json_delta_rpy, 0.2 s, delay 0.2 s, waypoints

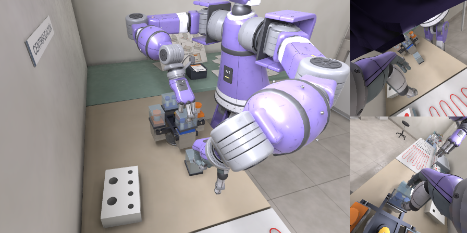R 313 64 201, -7 -8 -99, 22 97 -9, 44, tips 15 17 124, 24 76 125, 6 76 125, -10 43 55. L 467 369 251, 0 0 -100, 34 94 0, 61, tips 15 -9 124, 24 -84 125, 6 -84 126, -10 -40 66. Base. Camera 733 610 657, -46 -68 -56, -83 56 0

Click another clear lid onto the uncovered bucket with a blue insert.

{"right": {"position": {"x": -1.8, "y": -2.6, "z": -14.2}, "rotation": {"roll": 0.0, "pitch": 0.0, "yaw": 0.2}, "grip": 0.30, "thumb": {"thumb_x": 2.6, "thumb_y": 26.0, "thumb_z": -6.1}, "index": {"index_x": -1.0, "index_y": -13.0, "index_z": -2.2}, "middle": {"middle_x": -0.4, "middle_y": -13.1, "middle_z": -3.7}, "ring": {"ring_x": 0.0, "ring_y": 0.0, "ring_z": -0.1}}, "left": {"position": {"x": 0.2, "y": 0.0, "z": -0.2}, "rotation": {"roll": 0.1, "pitch": 0.0, "yaw": 0.2}, "grip": 0.64, "thumb": {"thumb_x": -0.2, "thumb_y": 0.6, "thumb_z": 0.0}, "index": {"index_x": 0.0, "index_y": -0.4, "index_z": 0.0}, "middle": {"middle_x": 0.0, "middle_y": -0.2, "middle_z": 0.0}, "ring": {"ring_x": -0.1, "ring_y": -0.6, "ring_z": -0.4}}, "base": {"forward": -0.8, "left": 0.3, "turn_left": 0.0}}
